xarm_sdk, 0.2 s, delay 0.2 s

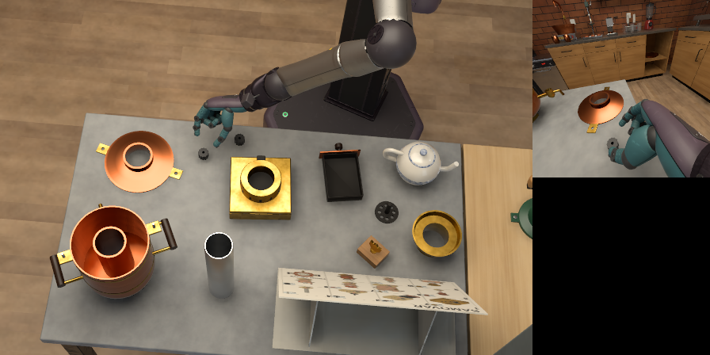R 546 -211 849, 66 -7 -75, -11 -99 0, 26, tips 15 19 125, 15 75 126, 6 44 74, -10 40 66, -21 39 59. Base. Camera 1344 281 2571, -40 -16 -90, -44 90 3
arm.set_servo_cartesian([546.3, -211.0, 849.0, 180.0, -41.8, -6.2])
arm.set_gripper_position(227)
arm.move_thumb(15.0, 18.6, 124.8)
arm.move_index(15.4, 74.9, 125.7)
arm.move_middle(6.3, 43.6, 74.2)
arm.move_ring(-10.0, 40.3, 66.3)
arm.move_little(-21.0, 38.9, 59.4)
base.move(0.0, 0.0, 0.0)

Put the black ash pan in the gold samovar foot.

arm.set_servo_cartesian([535.6, -199.8, 842.9, 179.9, -41.8, -6.1])
arm.set_gripper_position(229)
arm.move_thumb(14.8, 18.7, 124.9)
arm.move_index(15.4, 74.3, 125.5)
arm.move_middle(6.5, 43.6, 74.5)
arm.move_ring(-10.1, 40.5, 65.4)
arm.move_little(-21.4, 38.9, 59.3)
base.move(0.1, -0.1, 0.0)
